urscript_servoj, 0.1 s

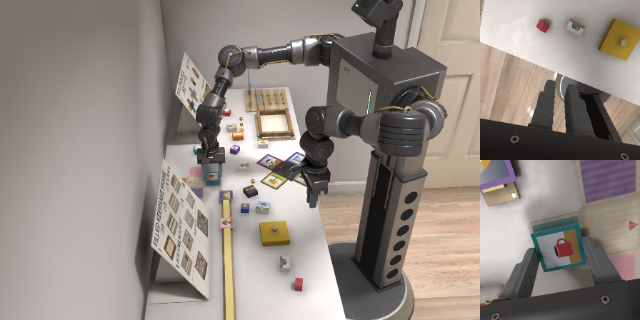R joints 85 30 -124 78 -53 3 71, 558 -312 38, -1 0 -100, 93 -36 -1, 54. L joints 121 38 -117 126 -70 16 -16, 440 261 312, 0 0 -100, -18 -98 0, 13. Torso joints 825. Base. Camera 1057 1218 1321, -30 -74 -60, -92 39 -2
servoj([1.4789, 0.5227, -2.1674, 1.3527, -0.9302, 0.0553, 1.2396]) # right
rq_move(130) # right
servoj([2.1126, 0.6669, -2.0384, 2.1937, -1.2302, 0.2713, -0.2760]) # left
rq_move(224) # left
set_torso([0.825])
set_base([0.000, 0.000, 0.0000])

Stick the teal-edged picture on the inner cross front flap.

servoj([1.4322, 0.5093, -2.1661, 1.3074, -0.9008, 0.0418, 1.2187]) # right
rq_move(134) # right
servoj([2.1083, 0.6675, -2.0402, 2.1938, -1.2285, 0.2664, -0.2767]) # left
set_torso([0.827])
set_base([0.000, 0.000, 0.0004])
